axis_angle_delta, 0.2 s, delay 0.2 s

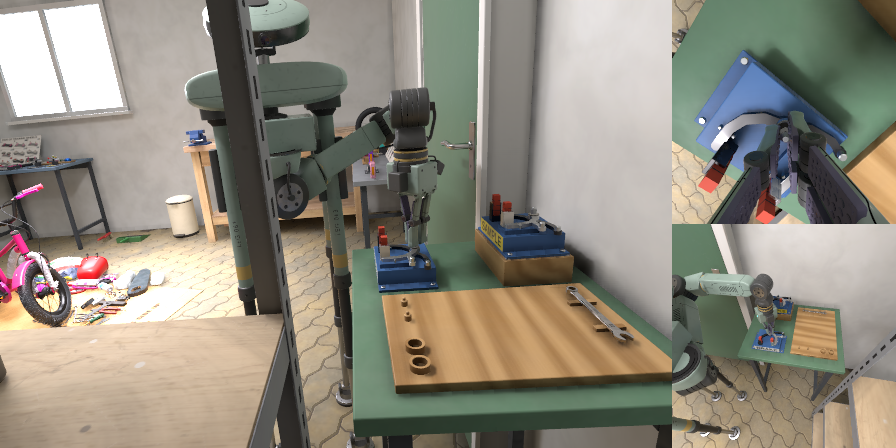R 455 265 897, 0 0 -100, 85 52 0, 6. Base. Camera 1189 61 1177, -95 7 -31, 10 99 -9

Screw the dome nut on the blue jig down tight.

position: 0.0 0.1 0.0; rotation: 0.00 0.00 -1.00 39.2; gripper: 0.0
base: 0.0 0.0 0.0
